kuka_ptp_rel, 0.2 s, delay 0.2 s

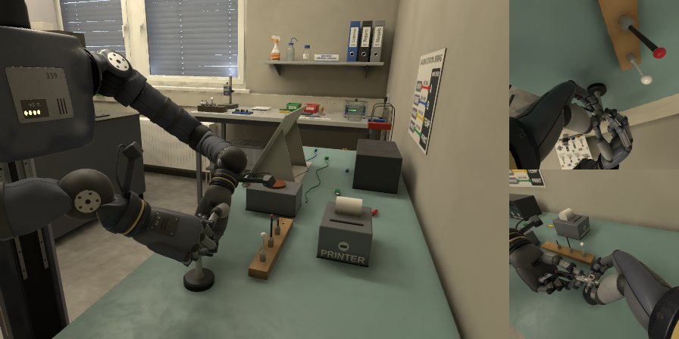R joints 50 39 -66 104 56 -42 57, 531 -15 932, -15 60 -78, 97 25 0, 19, tips 15 30 124, 24 64 125, 6 64 125, -10 43 56, -22 42 50. L joints 38 38 -53 96 90 -54 141, 527 23 929, 25 -97 0, 16 4 99, 8, tips 15 -35 124, 24 -57 125, 6 -59 126, -11 -42 56, -22 -42 51. Torso joints 734. Camera 853 -439 1244, -41 86 -29, 90 44 2

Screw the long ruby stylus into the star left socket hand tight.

R: PTP_REL {A1 -0.01, A2 -0.01, A3 0.00, A4 0.04, A5 -0.06, A6 -0.03, A7 0.06}
R: GRIP(4.3)
L: PTP_REL {A1 0.32, A2 -0.68, A3 0.25, A4 -1.80, A5 2.09, A6 -1.93, A7 0.73}
L: GRIP(5.8)
L: SET_thumb({thumb_x 0.9, thumb_y -4.4, thumb_z -1.2})
L: SET_index({index_x -0.7, index_y -0.1, index_z -1.4})
L: SET_middle({middle_x -0.1, middle_y 1.7, middle_z -0.9})
